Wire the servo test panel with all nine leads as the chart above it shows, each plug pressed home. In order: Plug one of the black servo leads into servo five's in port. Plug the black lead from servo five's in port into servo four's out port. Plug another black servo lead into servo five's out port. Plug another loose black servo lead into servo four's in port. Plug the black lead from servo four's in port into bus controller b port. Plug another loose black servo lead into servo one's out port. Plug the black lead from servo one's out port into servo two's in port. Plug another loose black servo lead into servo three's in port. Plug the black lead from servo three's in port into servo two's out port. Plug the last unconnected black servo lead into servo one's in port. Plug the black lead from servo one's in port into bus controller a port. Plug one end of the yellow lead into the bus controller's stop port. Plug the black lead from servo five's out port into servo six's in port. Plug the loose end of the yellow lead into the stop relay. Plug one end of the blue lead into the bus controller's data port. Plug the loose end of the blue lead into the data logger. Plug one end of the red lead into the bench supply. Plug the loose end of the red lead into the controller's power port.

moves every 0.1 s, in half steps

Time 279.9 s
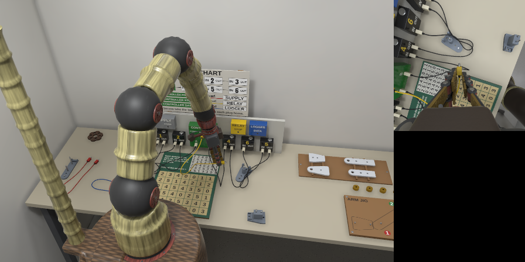C539 R510778543518598503519500402012e478622486

R524488526500460500500
R524488526502460501500
R521488526502462501500
R522488527502462501500
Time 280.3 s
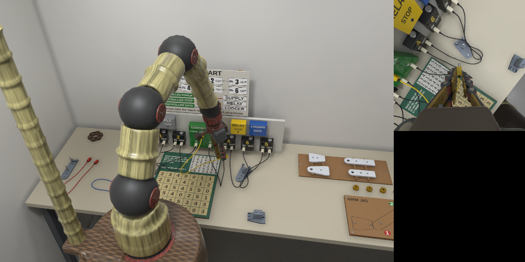C539 R515776549515598508546500411012e481621487

R522488527501460498500
R524488529501460498500
R522488527500460500500
R523486530500460500500
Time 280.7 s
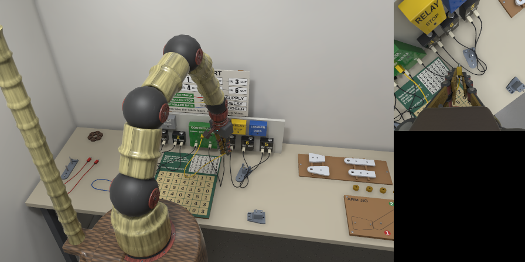C539 R520774555513598512569500428012e484622489

R525486531502460501500
R525486531502460501500
R525486531502460501500
R526486533501460498500
